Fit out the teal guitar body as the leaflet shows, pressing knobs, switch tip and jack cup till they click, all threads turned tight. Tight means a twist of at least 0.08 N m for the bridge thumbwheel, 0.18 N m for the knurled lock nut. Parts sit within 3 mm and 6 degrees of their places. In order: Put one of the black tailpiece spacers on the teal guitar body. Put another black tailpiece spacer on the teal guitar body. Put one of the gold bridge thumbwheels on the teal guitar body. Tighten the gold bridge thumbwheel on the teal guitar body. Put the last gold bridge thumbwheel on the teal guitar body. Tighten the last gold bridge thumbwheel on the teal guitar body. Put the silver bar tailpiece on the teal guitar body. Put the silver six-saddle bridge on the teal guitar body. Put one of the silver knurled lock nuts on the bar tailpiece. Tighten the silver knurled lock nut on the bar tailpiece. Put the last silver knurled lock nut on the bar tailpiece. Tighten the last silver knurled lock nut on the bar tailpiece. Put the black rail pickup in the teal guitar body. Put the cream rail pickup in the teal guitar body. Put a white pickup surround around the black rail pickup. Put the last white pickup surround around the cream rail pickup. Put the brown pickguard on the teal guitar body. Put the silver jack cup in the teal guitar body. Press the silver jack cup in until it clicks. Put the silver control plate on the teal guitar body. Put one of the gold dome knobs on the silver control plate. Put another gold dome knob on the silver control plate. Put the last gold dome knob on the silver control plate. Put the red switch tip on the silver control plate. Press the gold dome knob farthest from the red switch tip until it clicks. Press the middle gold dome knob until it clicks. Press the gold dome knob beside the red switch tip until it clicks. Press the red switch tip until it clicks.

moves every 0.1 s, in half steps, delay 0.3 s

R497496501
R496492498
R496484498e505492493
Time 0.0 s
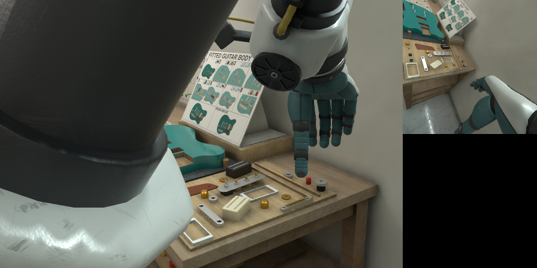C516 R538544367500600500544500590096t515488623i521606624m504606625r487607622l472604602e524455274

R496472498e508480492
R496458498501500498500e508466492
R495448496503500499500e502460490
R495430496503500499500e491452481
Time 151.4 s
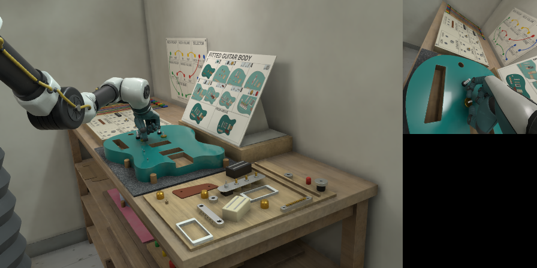C516 R448593545500600500503500600003t509534607i525560609m507545575r490541567l479540560e419538447

Rt506504497
Rt503498499i500501500
Rt502496499i499504500
Rt501496499
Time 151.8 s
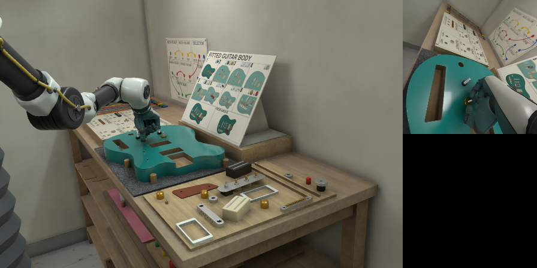C516 R448593545500600500503500600006t516532607i518563608m507545575r490541567l479540560e419538447

Rt496498500i504503500
Rt490501500i509499500
Rt487503500i512496500
Rt490504500i509495500
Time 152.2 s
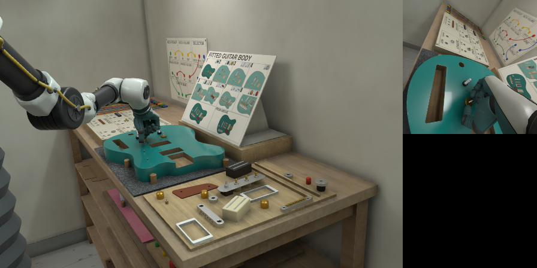C516 R448593545500600500503500600012t519528606i517566608m507545575r490541567l479540560e418538447

Rt496504500i503494499
Rt502506499i498493498
Rt505507499i496493498
Rt505505499i496495499
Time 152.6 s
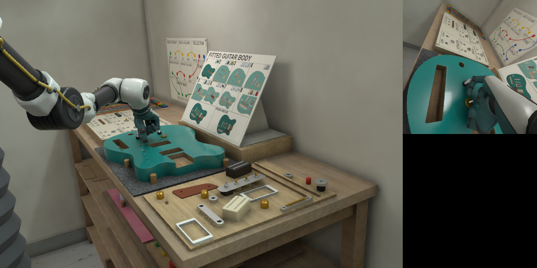C516 R448593545500600500504500600007t505531606i530562608m507545575r490541567l479540560e419538447

hold
Rt505502499i496496498
Rt507502499i496497498
Rt508502499i495497498
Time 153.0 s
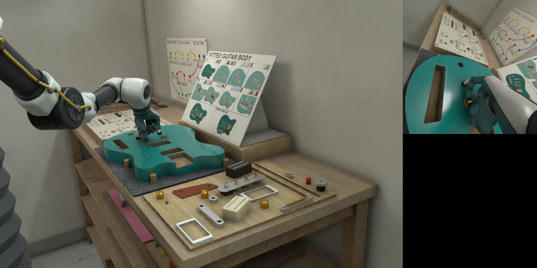C516 R448593545500600500504500600002t506535606i527559608m507545575r490541567l479540560e419538447

Rt509502498i495497498
Rt509502497i495496497
Rt508503497i496495497
Rt506503497
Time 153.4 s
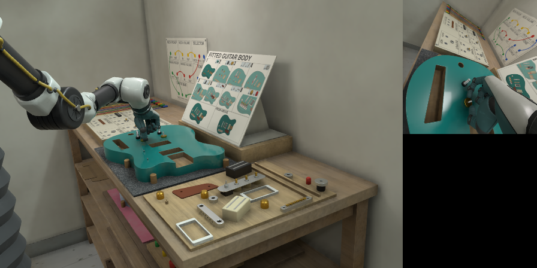C516 R448592545500600500503500600004t509534607i524561609m507545575r490541567l479540560e419538447

R494500499t503498499i499500500
Rt503497499i500503500
Rt502496499i499505500
Rt498497500i502504500
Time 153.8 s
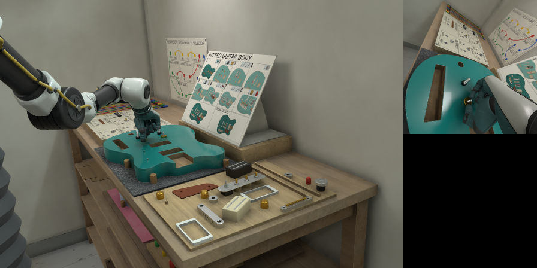C516 R449593545500600500503500600006t517532607i518562608m507545575r490541567l479540560e419538447

Rt492499500i507501500
Rt487502500i511497500
Rt487503500i510495500
Rt493504500i505495500
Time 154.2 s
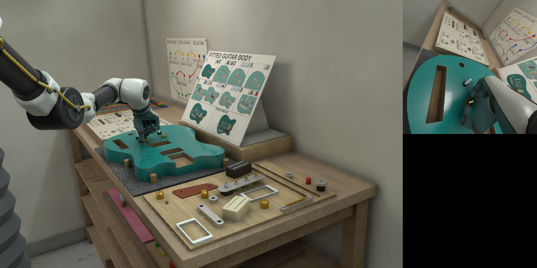C516 R448593545500600500503500600012t519528606i518566608m507545575r490541567l479540560e418538447

Rt500506500i500494499
Rt505507499i497493498
Rt506506499i496494498
hold
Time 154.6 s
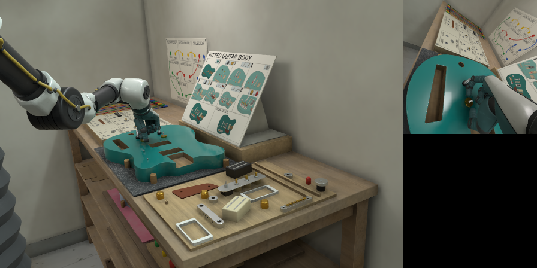C516 R448593545500600500504500600008t504531606i529562608m507545575r490541567l479540560e419538447

Rt505502499i496496498
Rt506502499i496496498
Rt507502499i495496498
Rt508502498i495496497
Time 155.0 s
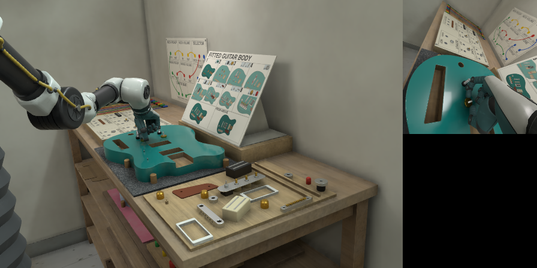C516 R448593545500600500504500600002t507535606i527559608m507545575r490541567l479540560e419538447

Rt509502498i495496497
Rt508502497i495495497
Rt506503497
Rt503498499i498499499
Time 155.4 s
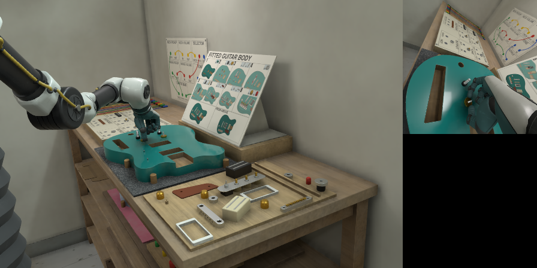C516 R448593545500600500503500600005t511534607i523562609m507545575r490541567l479540560e419538447

Rt503497500i500502500
Rt503496500i500504500
Rt500497500i500504500
Rt494499500i505502500
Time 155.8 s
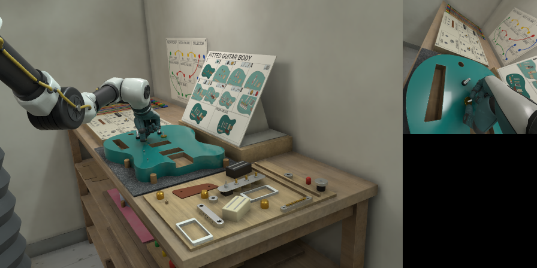C516 R449593545500600500503500600007t517531606i518562608m507545575r490541567l479540560e419538447

Rt489501500i510499500
Rt487502500i512496500
Rt491503500i507495500
Rt497505499i501494499
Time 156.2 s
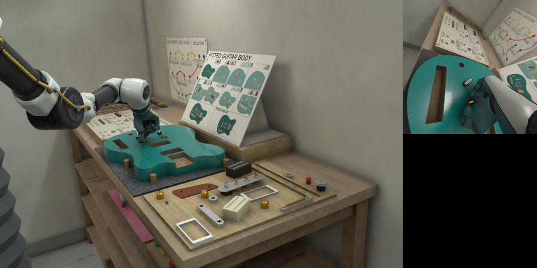C516 R448593545500600500503500600012t515528606i521566608m507545575r490541567l479540560e418538447

Rt503507499i497493498
Rt505508499i496493498
Rt505504500
Ri497496498
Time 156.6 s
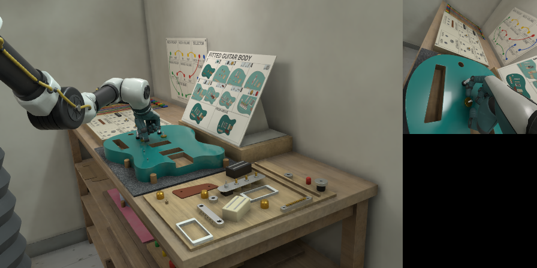C516 R448593545500600500504500600006t505531606i529561608m507545575r490541567l479540560e419538447

Rt506502499i496496498
Rt507502498i495497497
Rt508502498i495497497
Rt508502498i495496497
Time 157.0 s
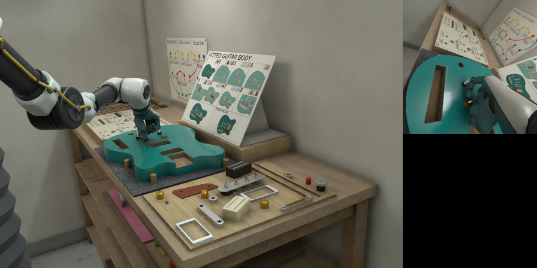C516 R448593545500600500504500600002t507535606i528559608m507545575r490541567l479540560e419538447

Rt507502497i495495497
Rt507503498
hold
Rt504498499i499501499
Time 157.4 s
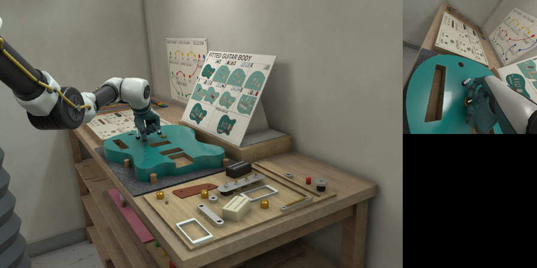C516 R448593545500600500503500600005t512533607i522562609m507545575r490541567l479540560e419538447

Rt503496499i499504500
hold
Rt497497500i503503500
Rt491500500i508500500
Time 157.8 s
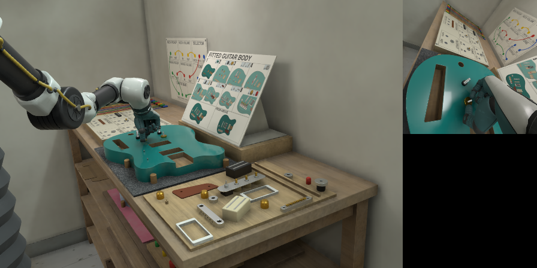C516 R448593545500600500503500600007t517531606i518563608m507545575r490541567l479540560e419538447

Rt487502500i512497500
Rt488503500i509496500
Rt494504500i504494499
Rt501506500i499493499
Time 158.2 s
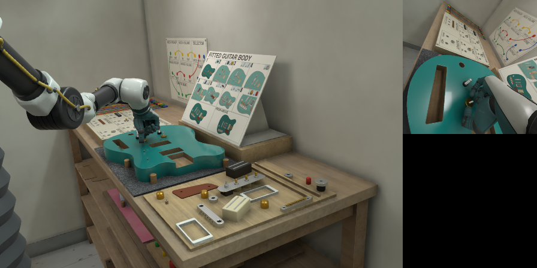C516 R448593545500600500503500600012t515528606i521566608m507545575r490541567l479540560e418538447

Rt505508499i496492498
Rt505506499
Rt505503499
Ri496496498
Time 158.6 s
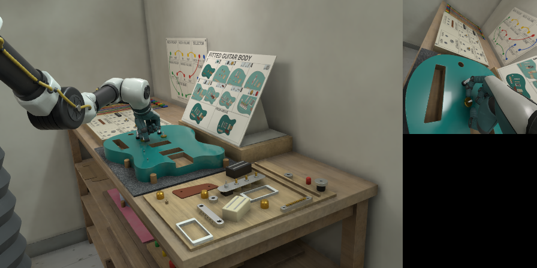C516 R449593545500600500504500600003t506534606i529559608m507545575r490541567l479540560e419538447

Rt506502499i495497498
Rt507502498i495497498
Rt508502498i495497498
Rt508502497i495496497
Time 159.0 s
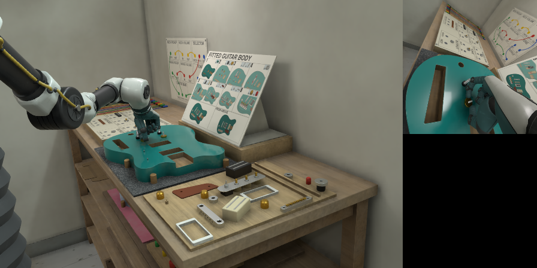C516 R448593545500600500504500600002t508534606i527559608m507545575r490541567l479540560e419538447

Rt508503497
Rt507503497
Rt504498499i499499500
Rt503497499i499502500
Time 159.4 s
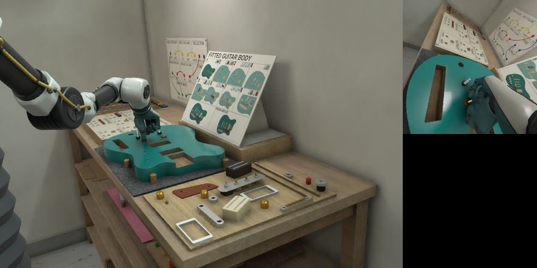C516 R448593545500600500503500600006t513533607i521562609m507545575r490541567l479540560e419538447

Rt502496499i499504500
Rt499497500i501504500
Rt493499500i506502500
Rt488502500i511498500
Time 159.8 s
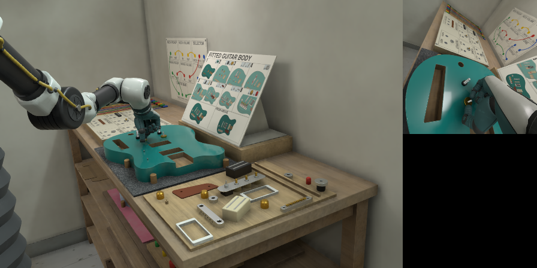C516 R448593545500600500503500600009t519530606i518563608m507545575r490541567l479540560e418538447

Rt487503500i511496500
Rt492504500i506495500
Rt499505499i501494499
Rt504507499i497492498
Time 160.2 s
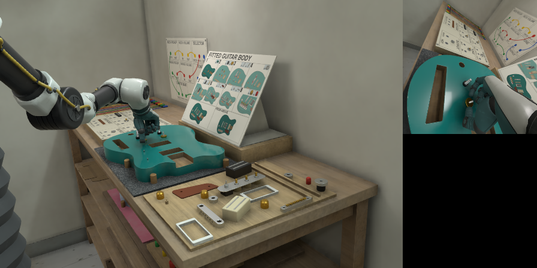C516 R448593545500600500503500600012t512528606i524566608m507545575r490541567l479540560e418538447

Rt505507499i496493498
R495498498t504504500
Rt505503499i496496498
Rt506502499i496497498
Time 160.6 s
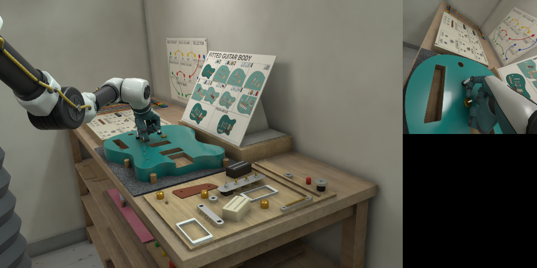C516 R449593545500600500504500600003t507534606i529559608m507545575r490541567l479540560e419538447

Rt507502499i495497498
Rt509502498i495497497
Rt509502498i495496498
Rt509502497i495495497
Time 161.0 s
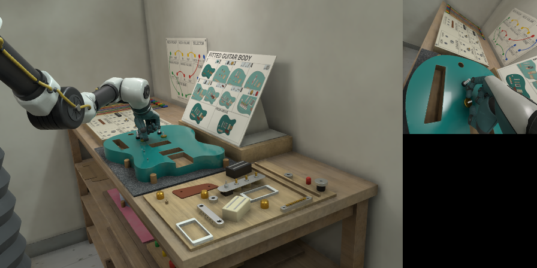C516 R448593545500600500504500600002t507534606i526559608m507545575r490541567l479540560e419538447

Rt507503497
Rt505504497
Rt502498499i499501500
Rt502496499i499505500
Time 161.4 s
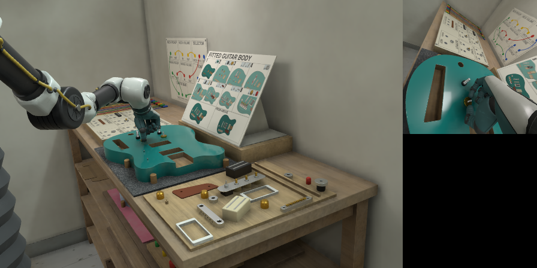C516 R449593545500600500503500600006t516532607i519562608m507545575r490541567l479540560e419538447

Rt501496499
Rt496498500i504503500
Rt490501500i509499500
Rt487503500i512496500
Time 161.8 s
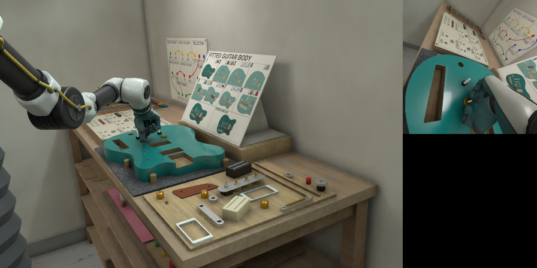C516 R448593545500600500503500600010t519529606i517565608m507545575r490541567l479540560e418538447

Rt490503500i509495500
Rt496504500i503494500
Rt502506500i498493499
Rt505508499i496492498
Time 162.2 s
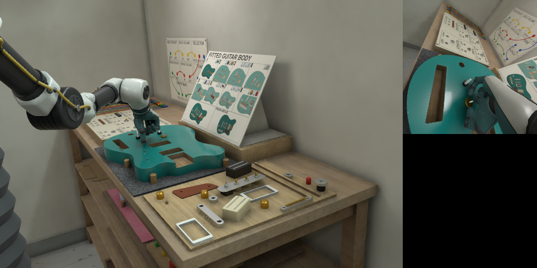C516 R448593545500600500503500600011t510529606i526565608m507545575r490541567l479540560e418538447

Rt505505499i496495498
hold
Rt505502499i496496498
Rt506502498i495497497
